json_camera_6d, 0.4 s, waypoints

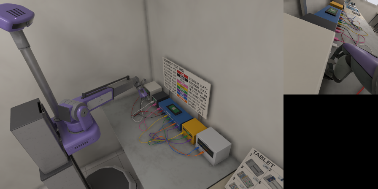R 63 45 1795, 38 62 69, 34 60 -72, 0, tips 16 35 104, 19 61 105, 7 32 70, -8 29 64, -17 31 57. Base. Camera 1098, -12 -81 -57
{"arm": {"position": [0.063, 0.045, 1.795], "rotation": [0.860, -0.510, -0.019, 0.340, 0.600, -0.724], "gripper": 0.000, "thumb": [0.016, 0.035, 0.104], "index": [0.019, 0.061, 0.105], "middle": [0.007, 0.032, 0.070], "ring": [-0.008, 0.029, 0.064], "little": [-0.017, 0.031, 0.057]}, "base": [0.000, 0.000, 0.000]}

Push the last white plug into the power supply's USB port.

{"arm": {"position": [0.073, 0.042, 1.797], "rotation": [0.869, -0.492, -0.046, 0.305, 0.608, -0.733], "gripper": 0.000, "thumb": [0.020, 0.055, 0.091], "index": [0.024, 0.040, 0.089], "middle": [0.007, 0.032, 0.070], "ring": [-0.008, 0.029, 0.063], "little": [-0.016, 0.031, 0.057]}, "base": [0.000, 0.000, 0.000]}
